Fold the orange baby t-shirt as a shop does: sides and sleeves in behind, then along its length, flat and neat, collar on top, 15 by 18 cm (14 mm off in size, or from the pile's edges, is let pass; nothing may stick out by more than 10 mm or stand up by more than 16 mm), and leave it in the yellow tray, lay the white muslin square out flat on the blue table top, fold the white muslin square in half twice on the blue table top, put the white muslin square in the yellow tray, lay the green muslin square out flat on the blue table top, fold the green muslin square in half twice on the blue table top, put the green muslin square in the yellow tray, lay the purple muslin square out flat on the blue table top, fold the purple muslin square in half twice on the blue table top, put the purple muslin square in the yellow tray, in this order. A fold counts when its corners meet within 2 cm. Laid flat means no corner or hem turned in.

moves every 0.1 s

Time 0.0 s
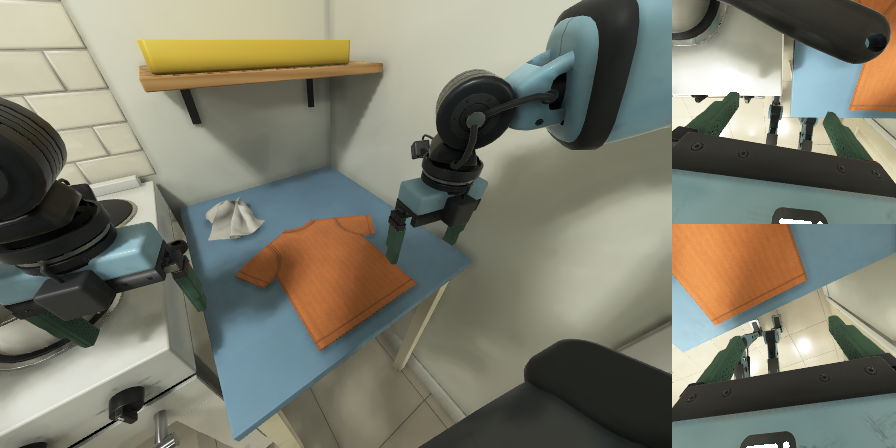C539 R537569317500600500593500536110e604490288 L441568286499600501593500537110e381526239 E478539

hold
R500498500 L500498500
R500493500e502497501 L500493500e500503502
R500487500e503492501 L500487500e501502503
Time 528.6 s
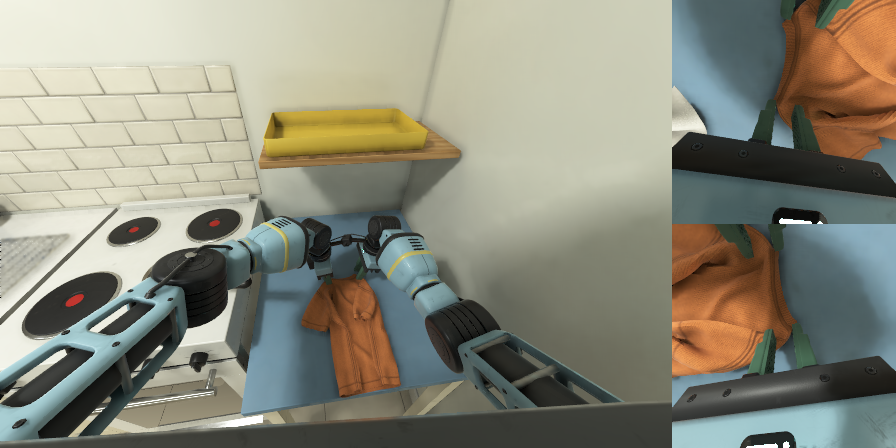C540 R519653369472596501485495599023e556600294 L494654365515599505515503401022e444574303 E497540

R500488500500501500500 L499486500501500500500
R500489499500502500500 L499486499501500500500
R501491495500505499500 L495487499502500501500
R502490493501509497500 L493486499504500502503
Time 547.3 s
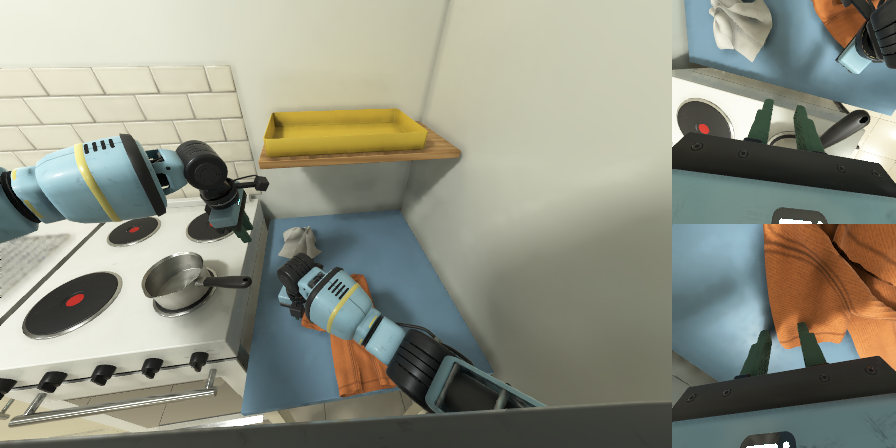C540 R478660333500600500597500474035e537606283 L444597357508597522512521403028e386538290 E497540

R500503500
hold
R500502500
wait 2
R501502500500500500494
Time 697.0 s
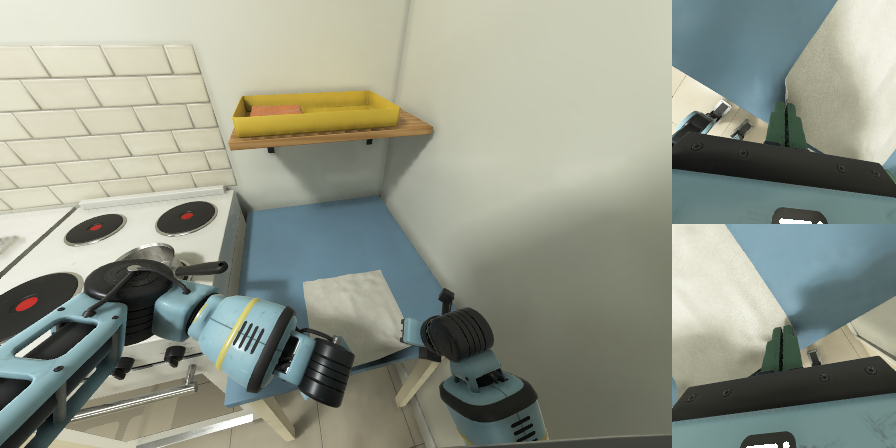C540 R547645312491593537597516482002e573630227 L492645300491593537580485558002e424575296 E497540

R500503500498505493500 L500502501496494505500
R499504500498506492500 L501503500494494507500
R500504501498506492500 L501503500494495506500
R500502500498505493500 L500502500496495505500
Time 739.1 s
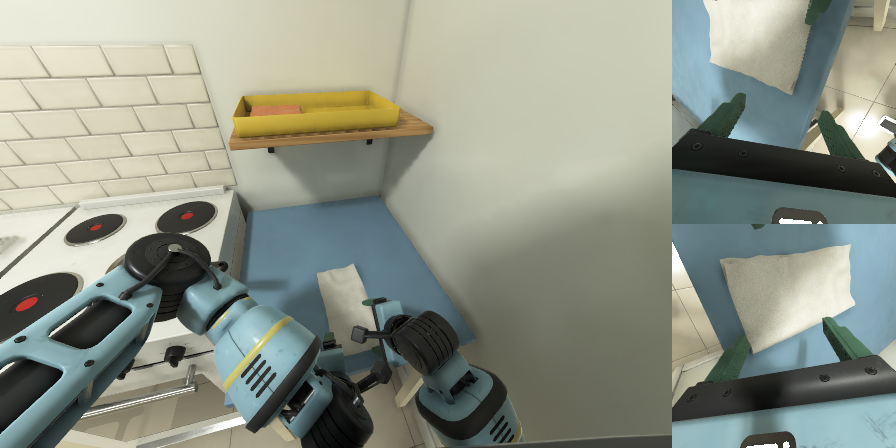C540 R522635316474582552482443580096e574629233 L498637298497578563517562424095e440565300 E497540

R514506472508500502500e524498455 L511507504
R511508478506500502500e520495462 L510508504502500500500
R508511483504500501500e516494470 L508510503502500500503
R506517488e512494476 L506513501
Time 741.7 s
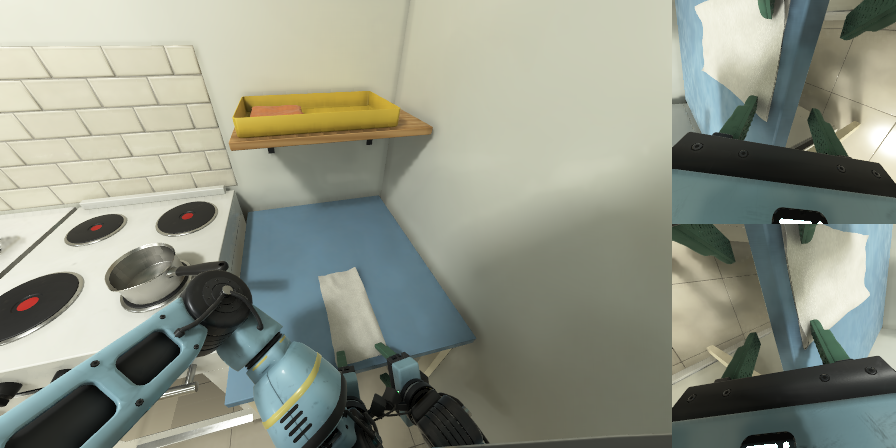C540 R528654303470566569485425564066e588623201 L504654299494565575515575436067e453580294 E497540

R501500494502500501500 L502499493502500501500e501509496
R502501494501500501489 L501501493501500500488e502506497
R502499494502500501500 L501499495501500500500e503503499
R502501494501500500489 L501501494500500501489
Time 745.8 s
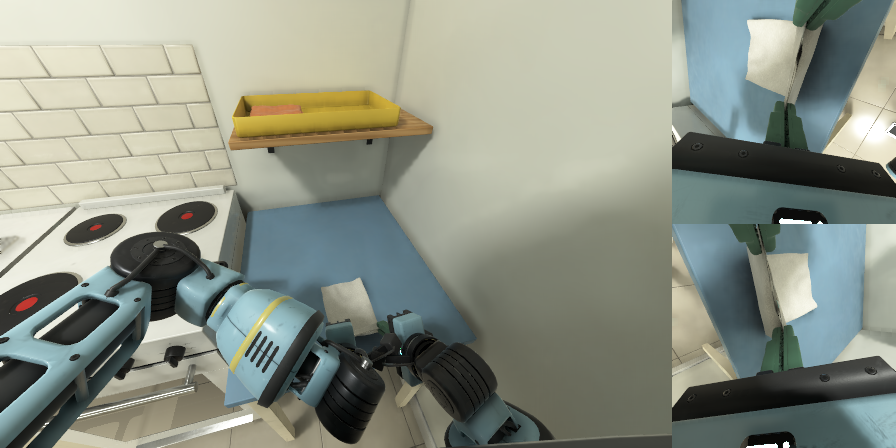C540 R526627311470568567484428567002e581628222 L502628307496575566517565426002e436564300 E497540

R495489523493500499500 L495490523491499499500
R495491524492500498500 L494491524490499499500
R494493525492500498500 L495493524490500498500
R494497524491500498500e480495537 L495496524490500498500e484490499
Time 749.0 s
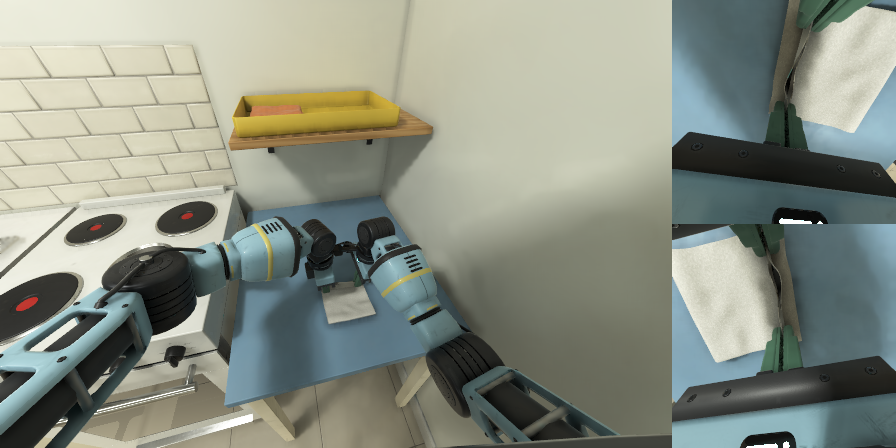C540 R516645353485599502477494597002e554607282 L493646349507600502522500402002e434572298 E497540

hold
R500501500
hold
R500501500499500500510 L500500501500500500510
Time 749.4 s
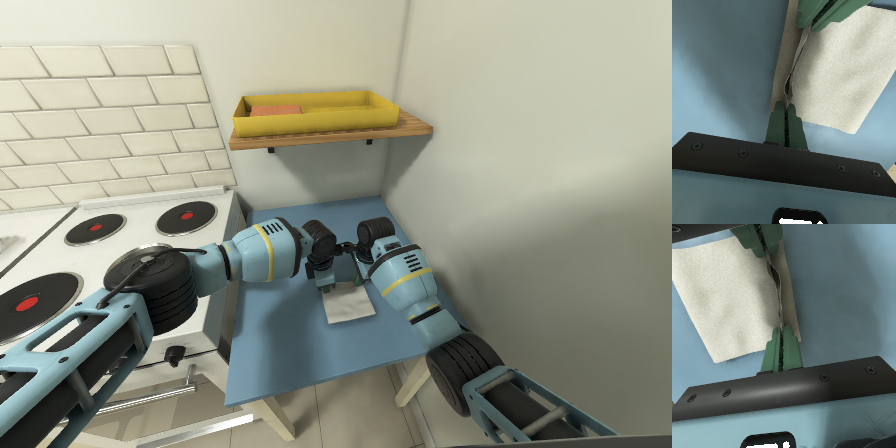C540 R516645353485599502477494597004e554606282 L493646349507600502522500402002e434572298 E497540

R500501502499500500508 L499500503500500500508
R499500505500500500509 L499500504500500500518
R499500506 L499500505
R498500505500500500519 L499500506500500500524
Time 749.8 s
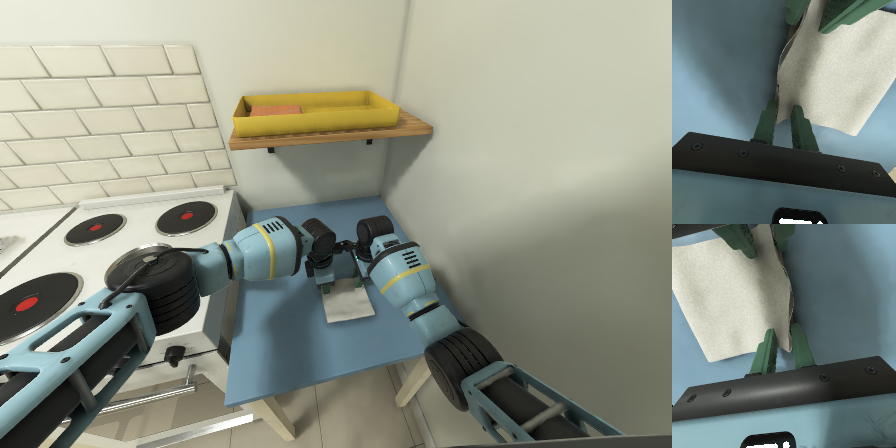C540 R516645355485599502477495597026e554605284 L492646351507600502522500402027e435572298 E497540

R498499506 L498500506
R498499506 L498500505
L500500503
hold
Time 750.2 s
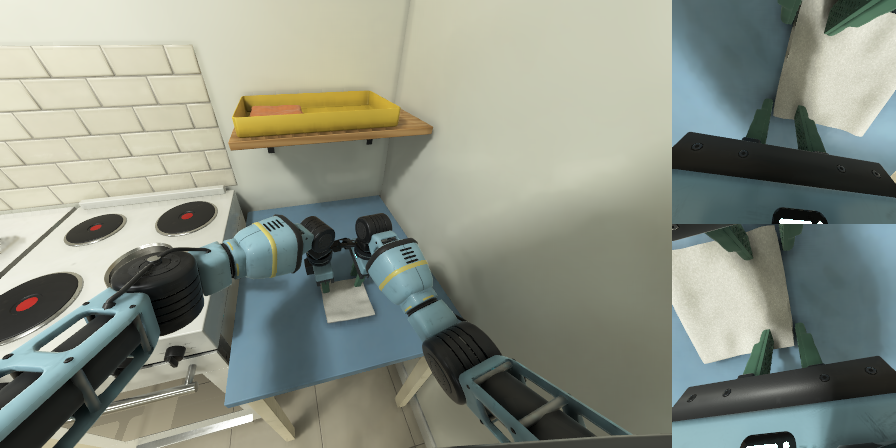C540 R516645357485599502477495597030e553603285 L492646353507600502522500402030e436572298 E497540

hold
hold
R500496501501500500500 L499496501e498494502
R500491501502500500500 L499490501
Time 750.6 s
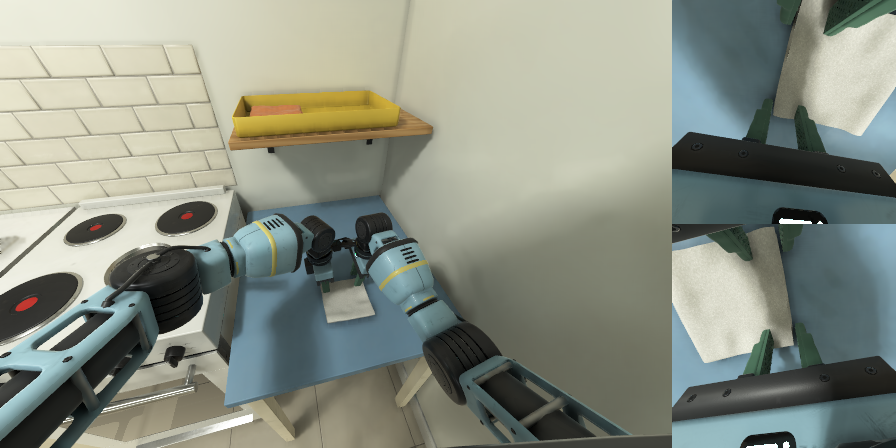C540 R516644357485599503477494597030e553603285 L492644353507600502522500402030e436571298 E497540

R500486502502500500500 L500485502
R500484502502500501500 L500484502
R500485502503500501500 L499486502
R500489501 L499489502
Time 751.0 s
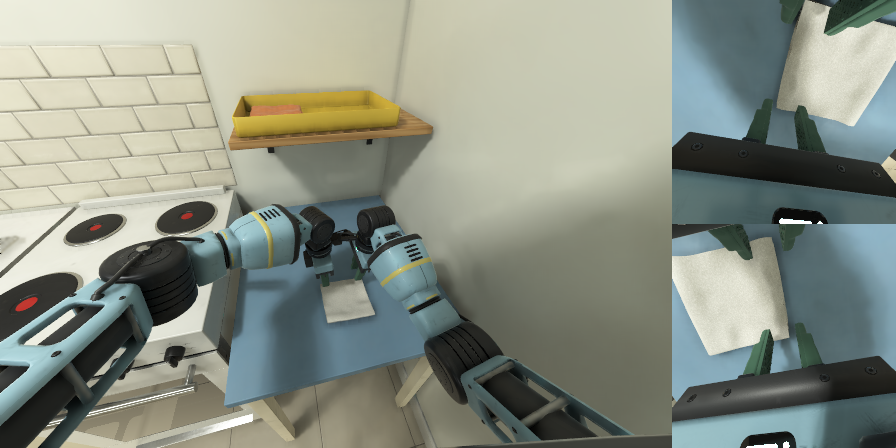C540 R515638358484599506477490597030e553603285 L492638353507600502522501402030e435568299 E497540

R500494501 L500494501
hold
hold
hold
R501500493502500501503 L501500494503500500503
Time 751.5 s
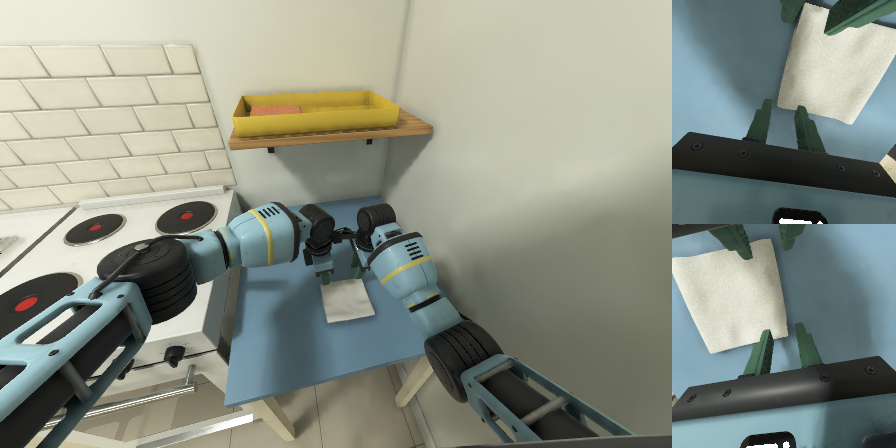C540 R516637358484599506477490597030e553603286 L492637354507600502522500402030e434567300 E497540

R502500487504500501505 L503500488507500500505
R504502482506501501500e506522478 L505501482510500501500
R505502480506500501503e507522475 L506501480511500501503
R505504479506500501500 L506502480511500500500
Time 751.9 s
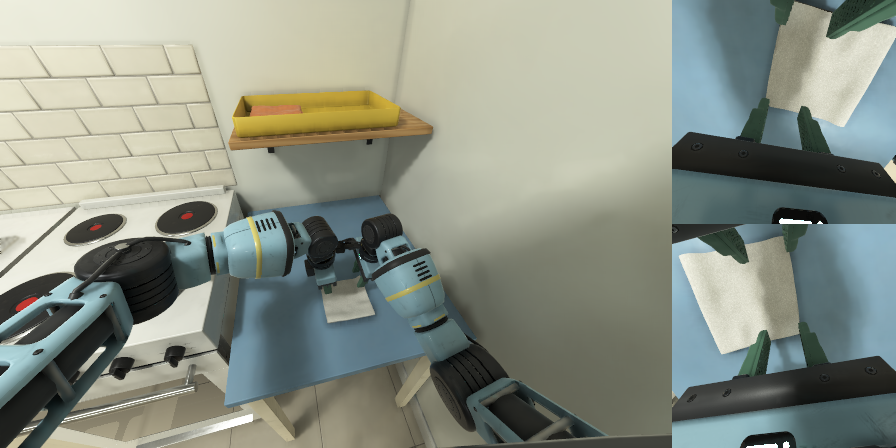C540 R517637351482597514478482596038e556611277 L494638347506599515522514403038e427566299 E497540

R504505482505500501503 L506504482510500500503
R504508487504500501500 L504506486507500501500
R503509491503500501500 L503508491504500501500
R501512494 L501511495502500501500e501503500
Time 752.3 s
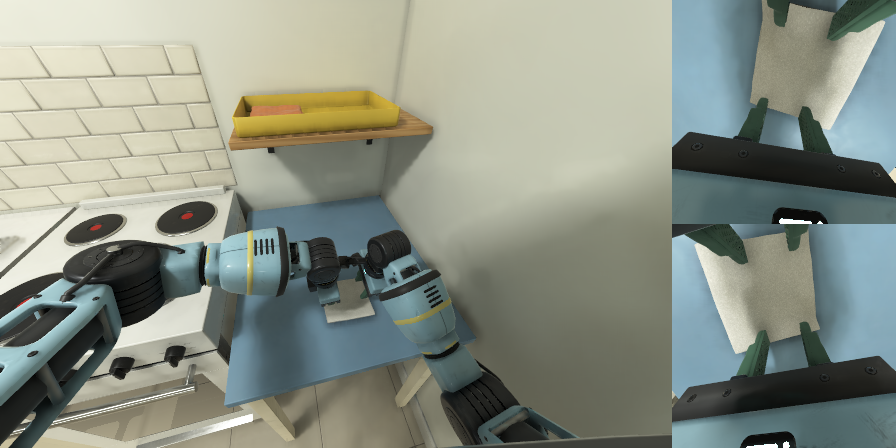C540 R519640345481596521478475594041e560617269 L495640341505596526522525406041e424567299 E497540

R500514497501500500503 L501514496501500500503e502504499
R501514498 L500513498
R501510499 L500511499
R500508499 L500508499
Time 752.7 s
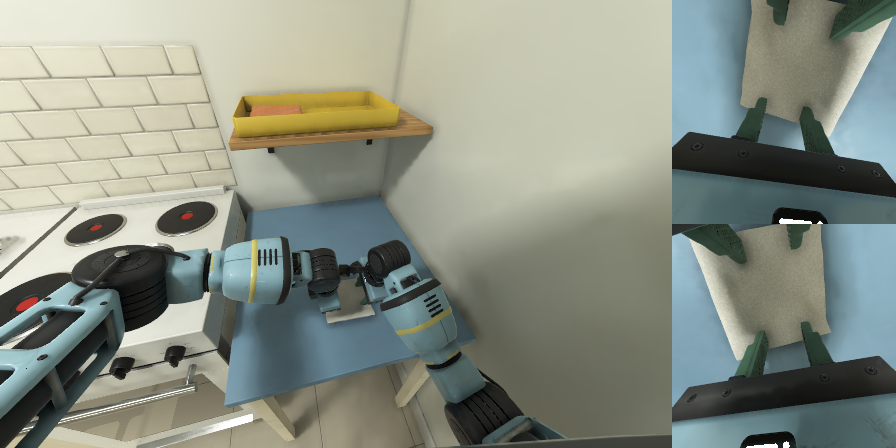C540 R519645344481596522478475594044e561619266 L495645340505596527522526406044e425569298 E497540

hold
hold
L500503500
hold
R500501497501500501500 L501502497502500501500
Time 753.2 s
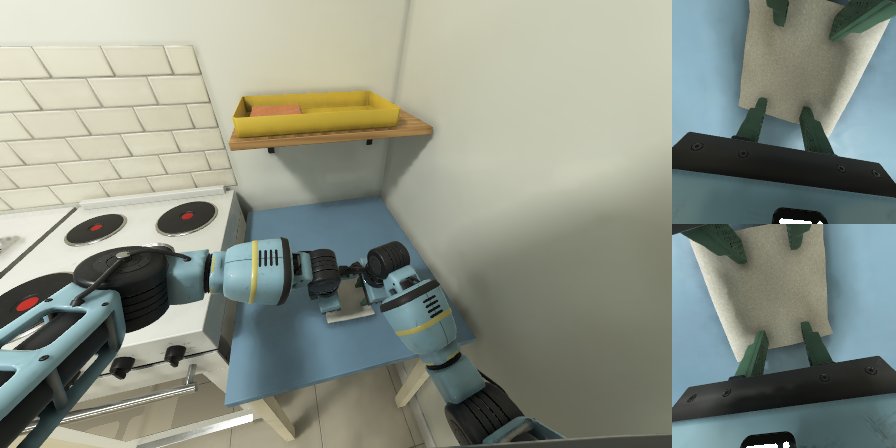C540 R519646344481596522478474594044e561619267 L496645340505596527522526406044e425570298 E497540

R501501494502500501503 L502502494503500501503
R502500492503500501500 L502502491503501501500
R503501490504500501500 L502502490503500501500
R503501489504500501500 L502501488504500501500
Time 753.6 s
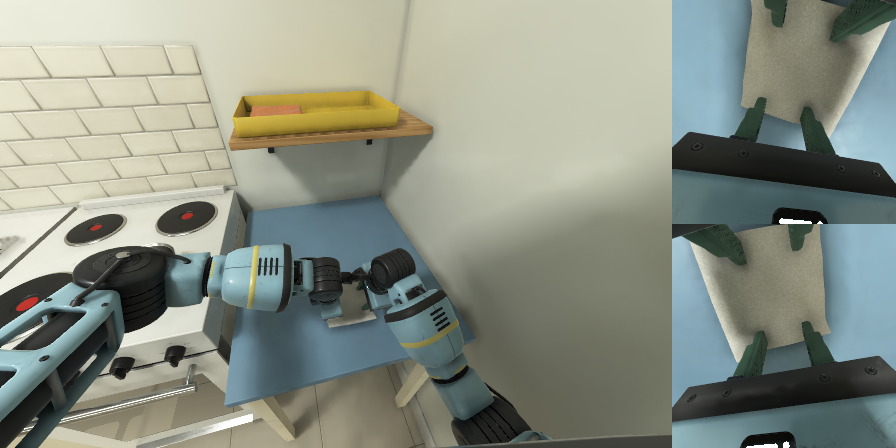C540 R519645341480594526479470593046e563621262 L496645337504595531521530407046e425569298 E497540

R503500487504500501503 L503501487505500501504
R503500486505500501500 L503501486505500501500
R503500485506500501500 L503501484505500501500
R504500484506500501500 L503500483506500502500
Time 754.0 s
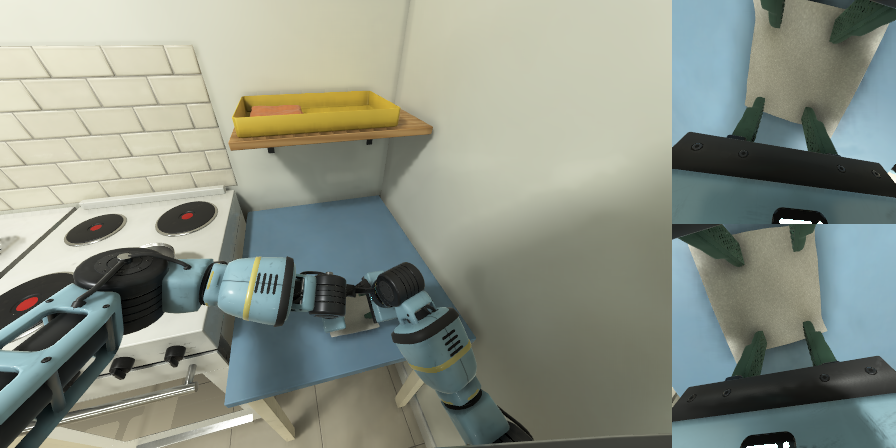C540 R521645334478591534479462590049e566625255 L498644330502592539521538410049e424570298 E497540

R505500483506500501504 L503500483506500502504
R504500483506500502500e507508473 L504500482507500502500e506501501
R504500482507500502500 L504500482507500502500
R505500482507500501503 L504500482507500502500
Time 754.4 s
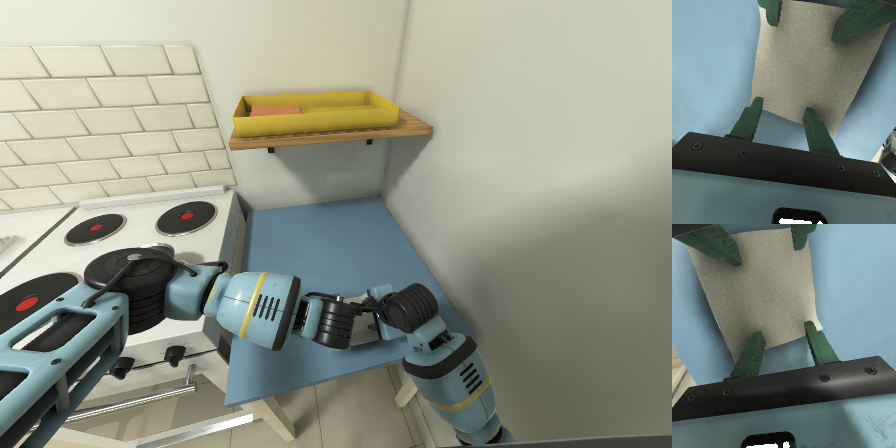C540 R523643327476587543480452586054e570628244 L499643323500588548520547414053e427570298 E497540

R505500482507500501504 L504500482507500502504
R504500482506500502500 L504500482507500502500
R504500482506500502503 L504501482506500501500
R504500483506500501500 L503501482506500501500
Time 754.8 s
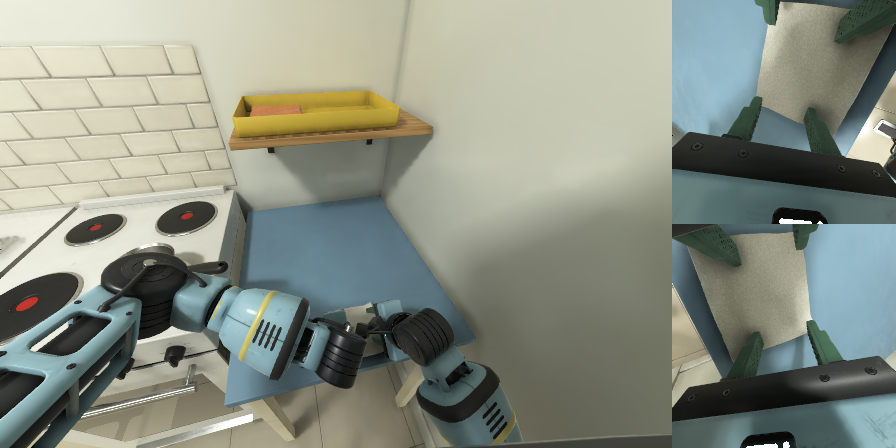C540 R524642320474582551481444581058e575629233 L501642316499582557519556419056e430573298 E497540

R504501484506500501500 L503500483506500502504
R503501486506500502500 L503500485506500502500
R504501487505500501504 L503501486505500502500e513504500
R503501487504500501500 L503501487504500501500e512503500
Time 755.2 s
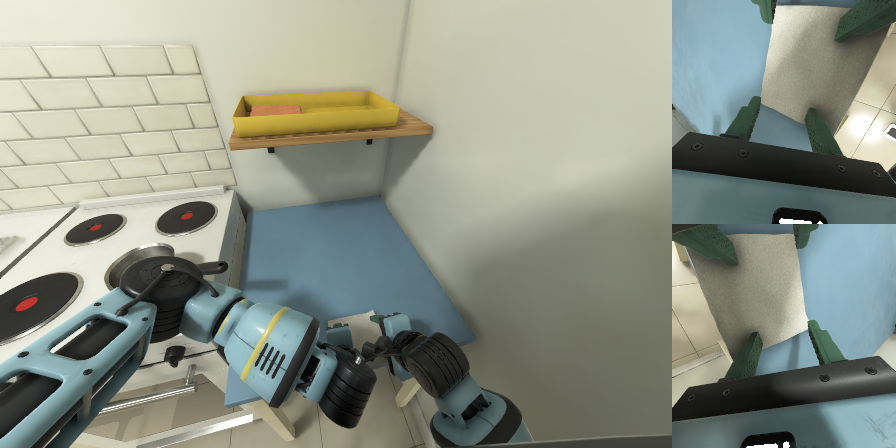C540 R526641314472577558483437575060e579629223 L503641310497577564517563424059e435575297 E497540

R503502488503500501500 L502501489504499501503
R502502490503500501500 L502501490503500501500
R502502493503500500500 L501502492503500501500
R501502496 L501502495
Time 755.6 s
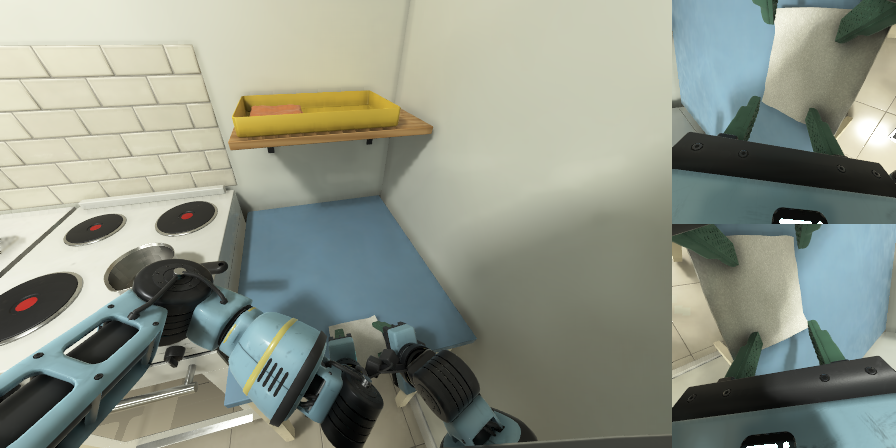C540 R526641310472573562483433572060e582628216 L503641306496574568517567428060e438576297 E497540

R501503498
hold
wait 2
R500498499 L500497499
R501493498 L500492499
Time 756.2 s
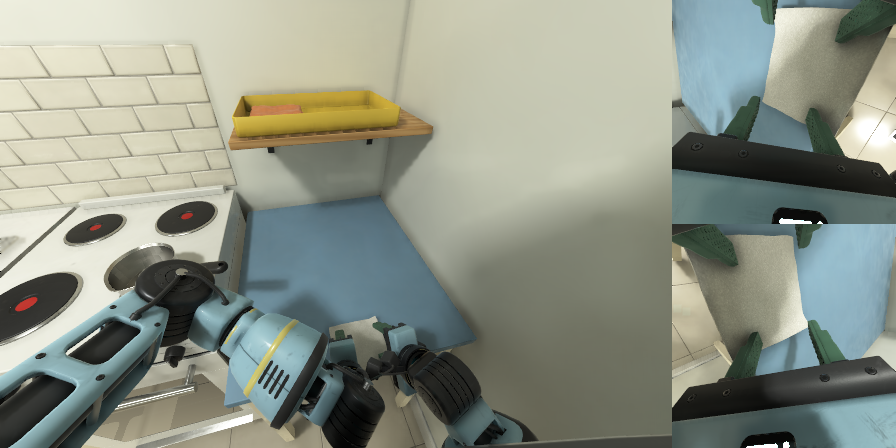C540 R526641310472573562483433572061e582628216 L504641306496574568517567428061e439576297 E497540

R501488498501500501500 L500489498501500501500
R501488496e498499496 L500489496502500501500
R502492491502500501500 L502492490502500500500
R503495487503500501500 L503495486503500500500
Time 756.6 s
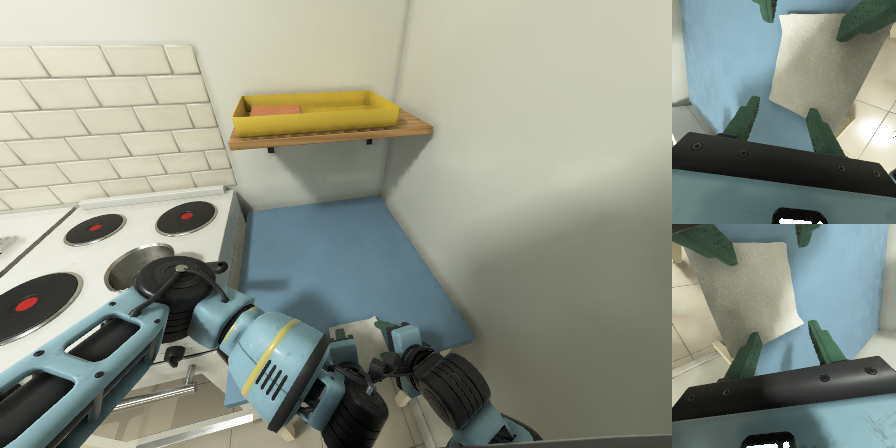C540 R527636308471572563484432571061e582627214 L504636304495572569516569429062e440575297 E497540

R504498482504500500500 L505498481504500501500
R505499479504500500500 L506499480504500501500
R505506479504500501500 L505505479504500501500
R504512481505500501496 L504512481505500501496e520512492
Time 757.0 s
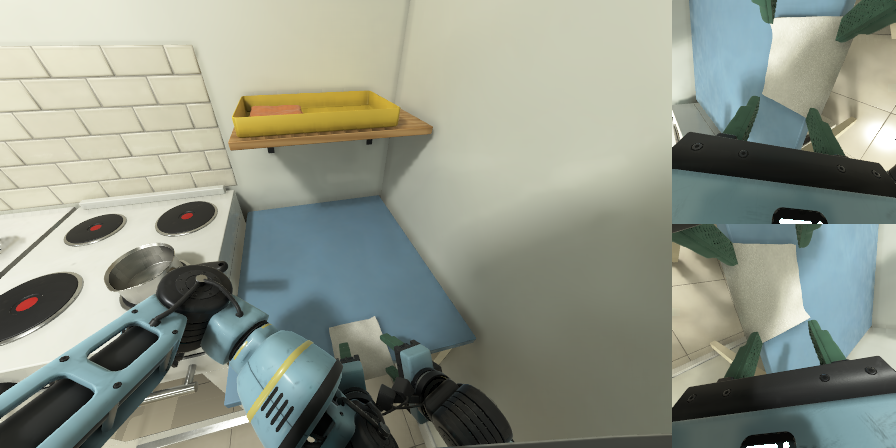C540 R529636300470568567485427567061e587624202 L506636295495568573515573433062e446579295 E497540

R503516485505500501500 L503516486505500501500
R502518490505500501489 L502518491504500501492
R501519496505500501500 L500518496504500502500
R500518499504500501480 L500517500504500501491
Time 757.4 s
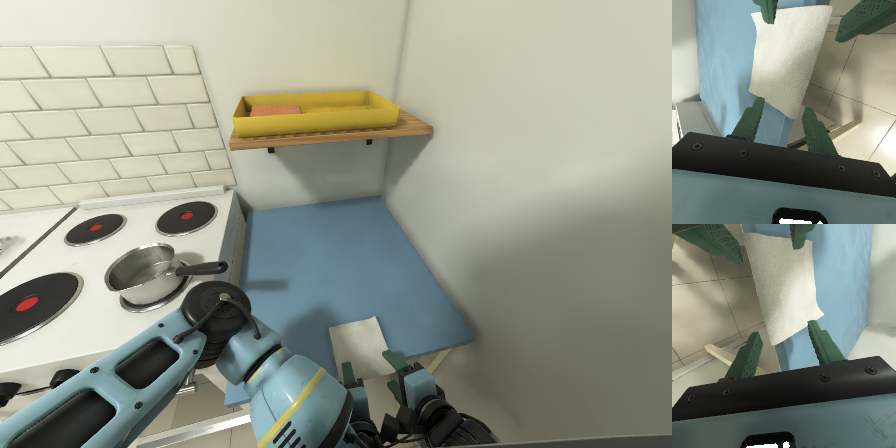C540 R530644295469562572486422561053e590619192 L507644291493563578514578439050e452584292 E497540

R500516502504500501500 L500516502504500501500
R500515503504500501493 L499515503504500501493
R499513503503500501500 L499513503503500501500
R499511503502500501500 L499511503502500500500
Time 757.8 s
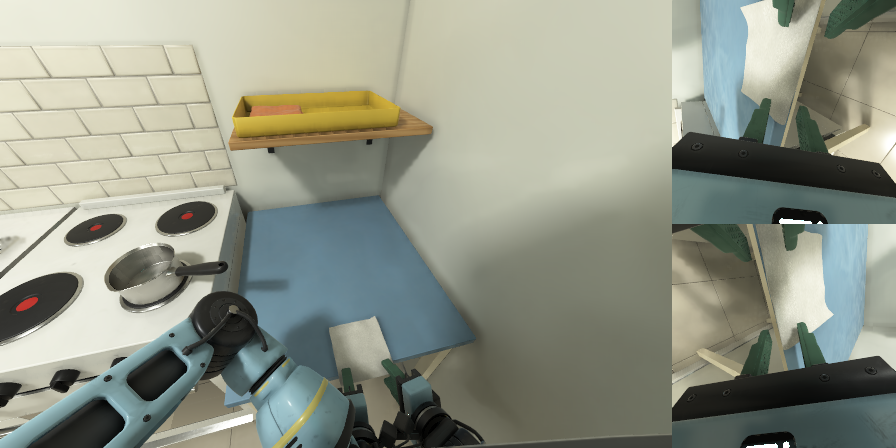C540 R530649296469558575487419557034e589618190 L506649292492558581513581443034e454588289 E497540

L500506502
R500502501
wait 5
L500501501
hold
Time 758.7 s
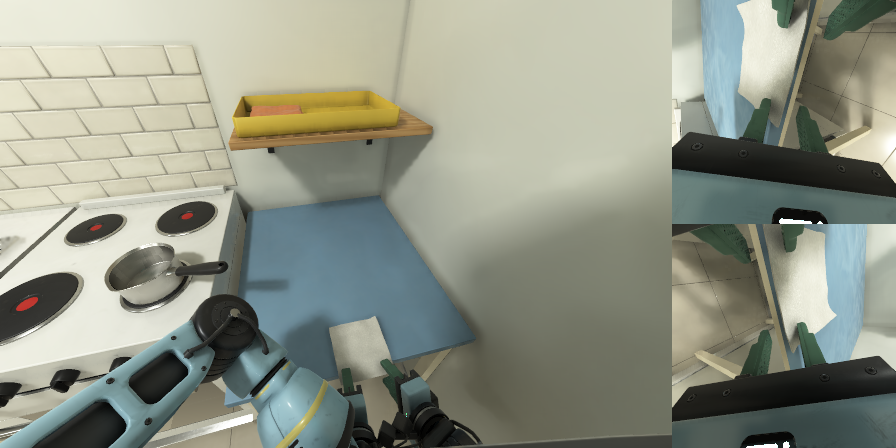C540 R529651297468557576487418556035e589619191 L506651293493557582513582444035e454589289 E497540

hold
L499501500
hold
R500500501500500500492 L500501501500500500492
R500499502 L500500502
R500498503500500500487 L499499502499500500489
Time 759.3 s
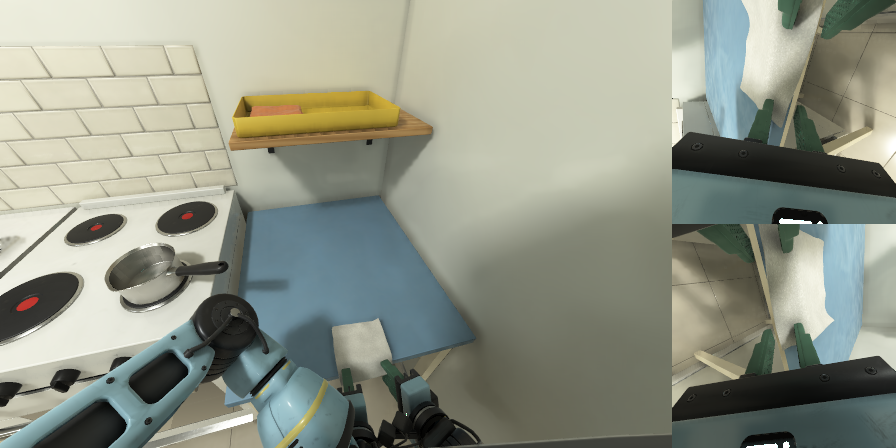C540 R529651297468557576487418556027e589619191 L506651294492556582513582445028e454588289 E497540

R499498504 L499499503499500500500
R499498504500500500490 L499500502499500500492
R499497504 L499499502
R500496504500500500497 L499499502499500500493e500496503
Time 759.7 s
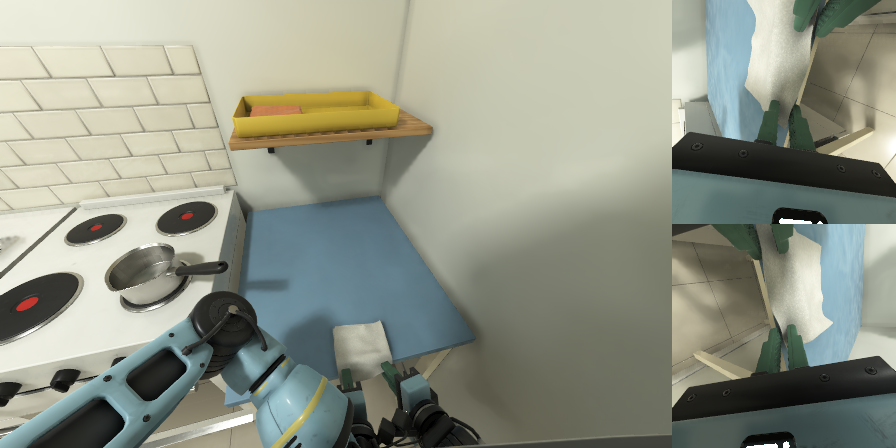C540 R529650298468557576487418556010e589619192 L506649294492556582513583445014e454587290 E497540

R500495504 L499498502
R499495503500500500495 L499498502
R499495502 L499496502
R499495501 L499497502499500500500
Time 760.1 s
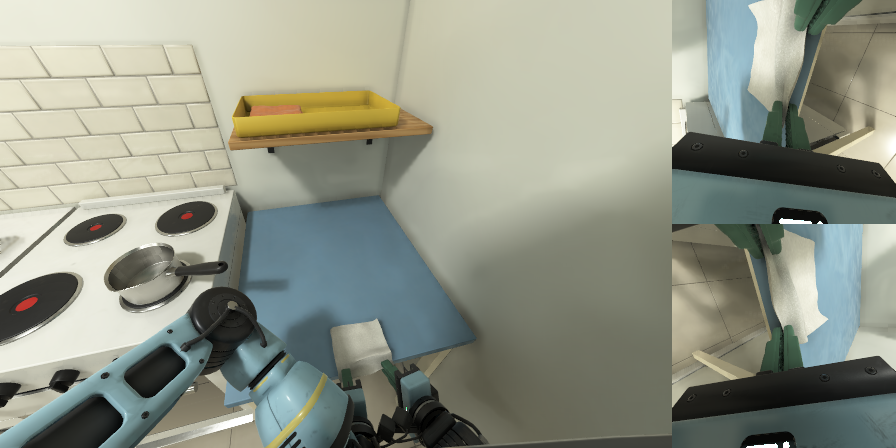C540 R529648299468557576487418556003e589619192 L506648295492556582513582445006e454586291 E497540

Re497500499 L500498501
hold
hold
hold
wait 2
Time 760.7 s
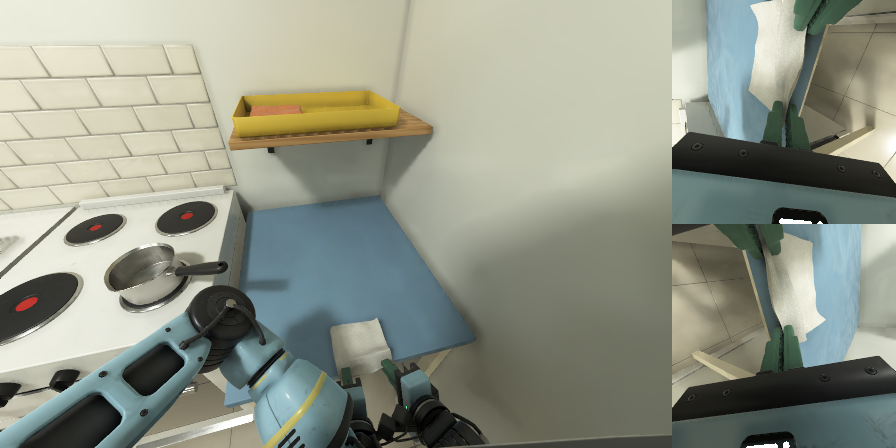C540 R529647299468557576487418556003e589620192 L506647295492557582513582444006e453585291 E497540

R501500499 L501499499
R501498498 L501498498
R501497498 L500497498
R500495499 L500495498
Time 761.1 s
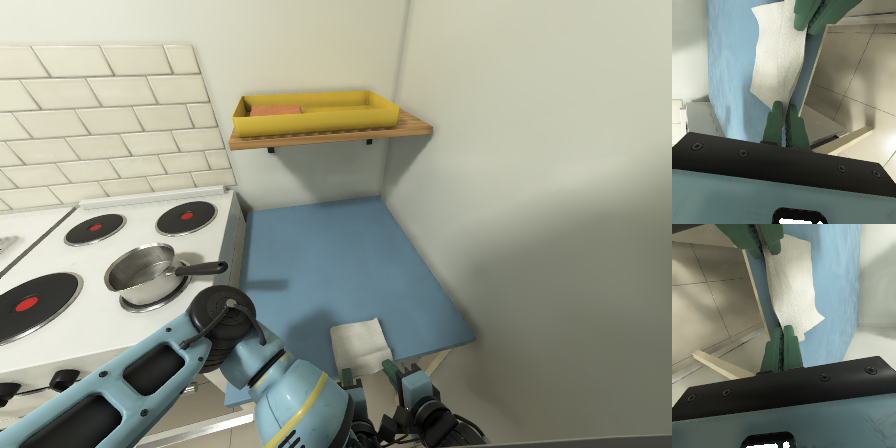C540 R529646298468557576487418556003e589619192 L506646294492557582513582444006e453585291 E497540

R500493499 L500492499
R500490499 L500490500
R500488500 L500489500
R500488500 L500489500
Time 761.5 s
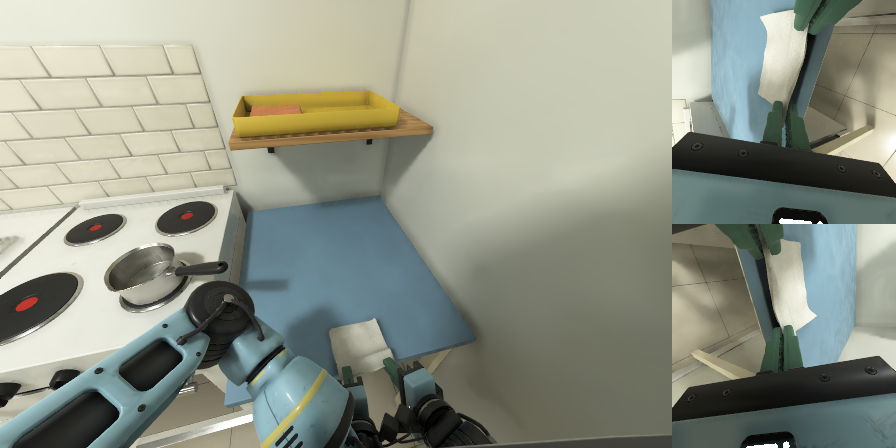C540 R529641298468557576487418556003e589619192 L506642294492557582513582444006e453584292 E497540

R500490500 L500490500
R500495500 L500494500
hold
hold
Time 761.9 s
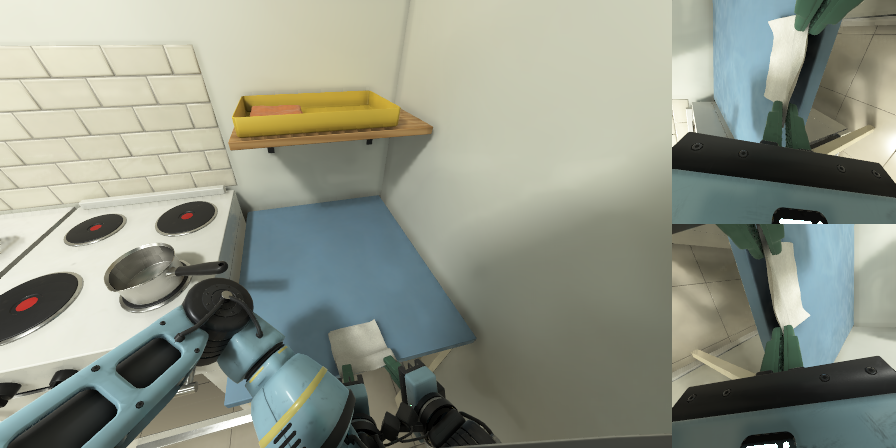C540 R529639298468557576487418556003e590619192 L506640294492557582513582444006e453583293 E497540

R499496505498500499500 L499497505498500500500
R498492510495500499500 L498493509496500499500
R497489513494500499500 L497490513494500498500e487485509
R496489514494500499500 L497489515494500498500
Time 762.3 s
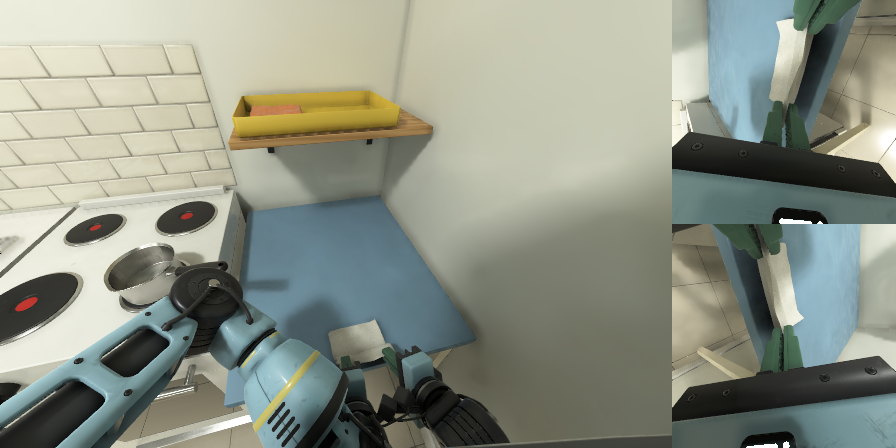C540 R528636302469562572486422561003e588622199 L505636298493562578514578439006e449579295 E497540

R496487516494500499500 L496487516494500499500
R496485517494500499500 L496486516494500499500
R496484518495500499500e483510535 L496484518495500499500
R495483520496500499500e482508535 L495483520497500499500
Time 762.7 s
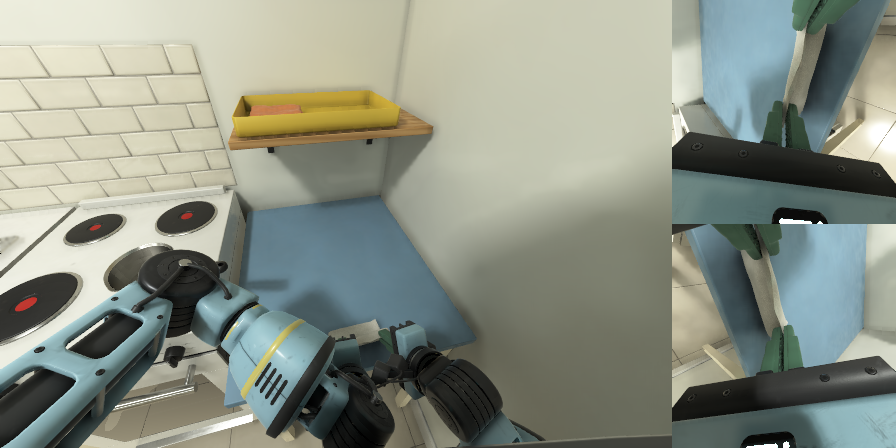C540 R527629309470568567485427567003e583627213 L504630305494568573515573433006e442572298 E497540

R495481522 L495481522
R495478523 L495479524
R495477525501500500500 L494477525
R494475526502500500500 L494475526501500500500
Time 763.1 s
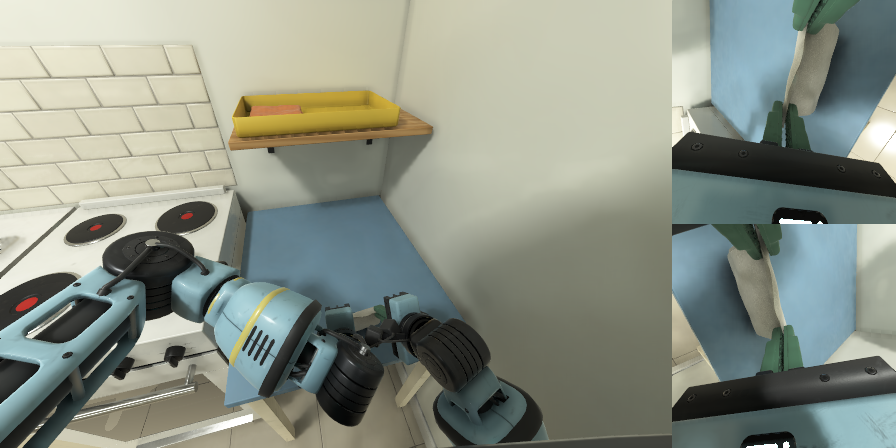C540 R524620319470568567484427567003e577629229 L501620315495568573515573433006e435564300 E497540

R493474527502500500500 L494474527503500501500
R493472527503500501500e484496536 L493473528504500501500e490477503
R494471527504500501500e484494534 L494471527504500501500e490476502
R494469526504500501500 L494469526504500501500e490477501
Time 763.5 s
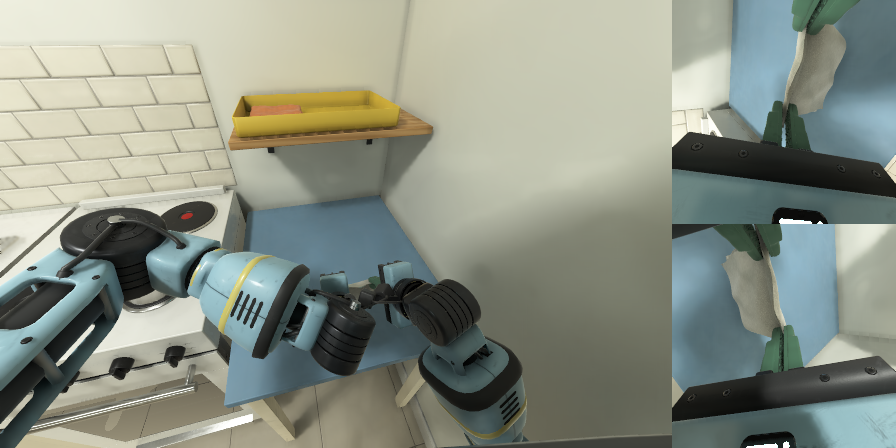C540 R522608331470565570485424563003e570627245 L498608327494564576514576437006e430555301 E497540

R495466526505500501500 L494467525504500501500e490478500
R495464525505500502500 L494465525505500501500e491478500
R494462524507500502500 L495463525507500501500e493477500
R494461523508500502500 L495461524508500502500
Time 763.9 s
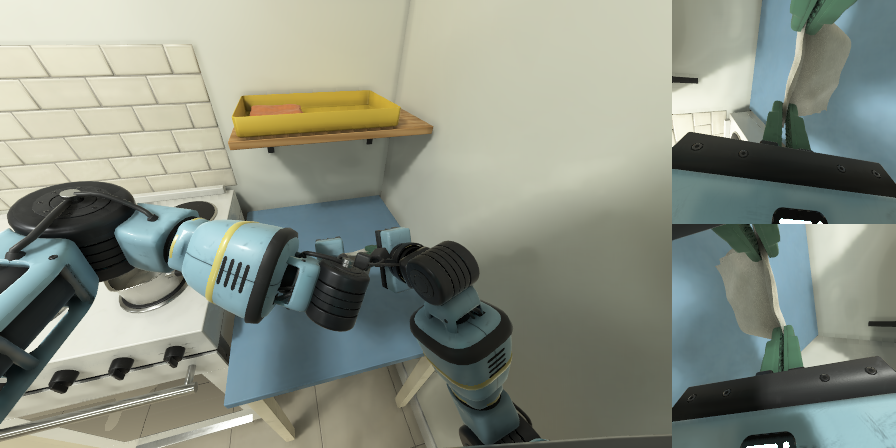C540 R519592341468557575487419557003e565622260 L496592337493558581513582444006e426545301 E497540

R495458522508501502500 L495458523508500502500
R495457521508500502500 L495458521508500501500
R496458520508500501500 L495458520508500501500
R496458518507500501500e490480526 L496458518507500502500e496476496
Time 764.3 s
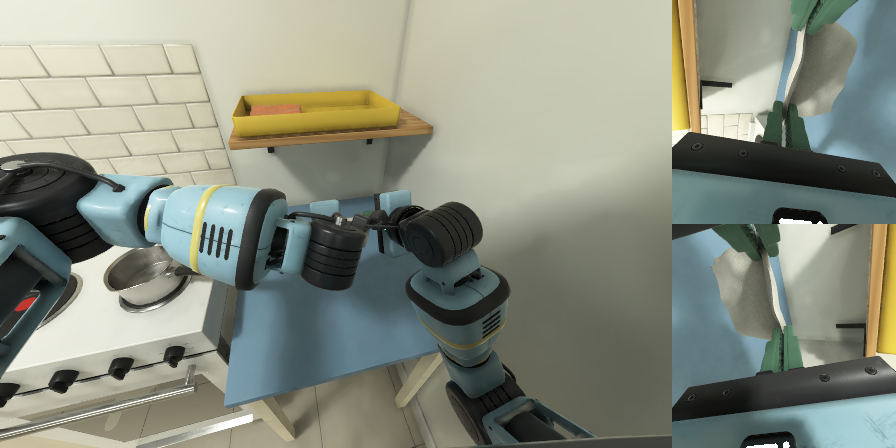C540 R517576349467549581489413548003e562615273 L494577345492549587511587452006e423536300 E497540

R497457516506500502500e488478525 L497457516506500502500e497475495
R497457515506500502500e490477525 L497457515506500501500e497477495
R497458514506500501500e492476525 L497458514506500501500e497480495
R497457513505500501500e492474524 L497458513505500501500e498480494
